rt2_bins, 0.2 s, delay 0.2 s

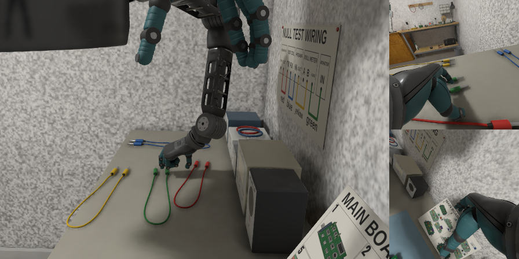R 390 -96 464, 8 -10 -99, 60 80 -3, 96, tips 15 -12 123, 21 106 124, 4 106 125, -13 107 122. L -40 460 32, -26 33 -90, 79 61 -1, 47, tips 16 -4 123, 15 -89 125, 6 -43 75, -10 -40 66. Base. Camera 587 -414 495, -51 81 -30, 84 54 2

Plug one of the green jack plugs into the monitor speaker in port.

0 128 128 128 128 128 128 0 128 128 128 128 128 128 128 128 128 128 128 128 134 133 127 128 128 128 130 128 128 128 128 128 128 128 128 128 128 128 128 128 128 128
